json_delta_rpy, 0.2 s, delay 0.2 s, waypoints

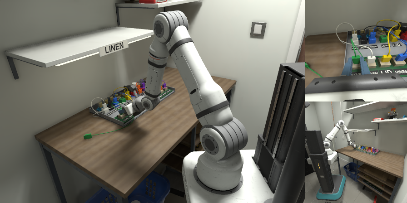R 441 -458 66, 69 -52 -50, -60 -80 0, 21. Base. Camera 268 553 651, 1 -88 -47, -100 1 -4

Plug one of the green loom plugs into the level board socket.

{"arm": {"position": {"x": 0.2, "y": -0.2, "z": -17.1}, "rotation": {"roll": 0.0, "pitch": 0.2, "yaw": 0.1}, "grip": 0.00}, "base": {"forward": 0.2, "left": 0.0, "turn_left": 0.0}}
